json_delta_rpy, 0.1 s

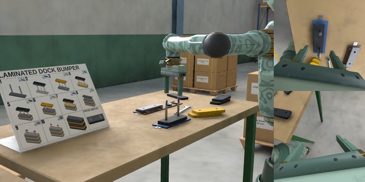R 408 -482 147, 44 37 -82, 64 -77 0, 110. L 351 466 142, 0 -2 -100, 100 -5 0, 72. Base. Camera -619 1566 403, 73 -66 -17, -67 -74 0

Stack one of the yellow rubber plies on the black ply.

{"left": {"position": {"x": 5.8, "y": -6.7, "z": 0.3}, "rotation": {"roll": -1.3, "pitch": -0.1, "yaw": -7.1}}}
